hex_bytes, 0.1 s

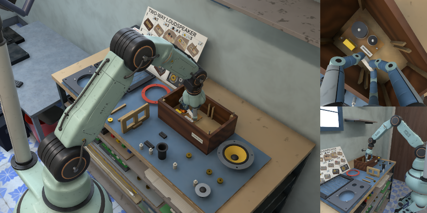R 148 1015 1021, 9 98 20, 87 2 -49, 30, tips 0 -32 147, -4 -2 140, -28 16 147. Base. Camera 1115, 0 70 72, 100 0 0

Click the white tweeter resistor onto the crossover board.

82B7FB745800800800E51800800800800800800800800800800800800
